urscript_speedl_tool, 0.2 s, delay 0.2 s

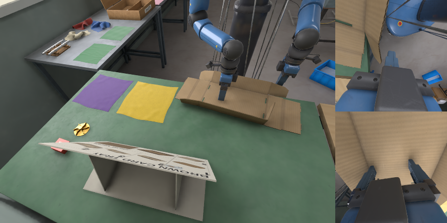R 231 563 586, 0 100 0, -34 0 -94, 94. L 511 552 605, 1 100 2, 32 -2 95, 0. Base. Camera 578, -7 76 64, 100 9 0

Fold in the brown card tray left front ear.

speedl(in_tool([0.000, 0.000, 0.000, 0.00, 0.00, 0.00]), a=5) # right
rq_move(0) # right
speedl(in_tool([0.000, -0.003, -0.002, 0.00, 0.00, 0.00]), a=5) # left
rq_move(255) # left
set_base([0.000, 0.000, 0.00])
